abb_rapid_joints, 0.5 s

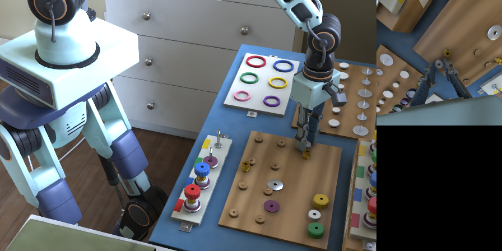R joints -29 52 -2 85 3 43 37, 532 268 31, 0 1 -100, -18 -98 -1, 24. Torso joints 373. Base. Camera 949 -699 873, -49 61 -62, 78 63 0
MoveAbsJ [-29.5,51.8,-2.1,85.2,2.8,42.7,36.7], vmax, fine, tool0;
g_MoveTo 24.0;
Set_torso [373.0];
Set_base [0.0,0.0,0.0];

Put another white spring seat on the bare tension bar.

MoveAbsJ [-29.2,48.4,-2.1,86.8,2.5,44.4,36.2], vmax, fine, tool0;
g_MoveTo 11.9;
Set_base [-0.2,-0.1,0.0];
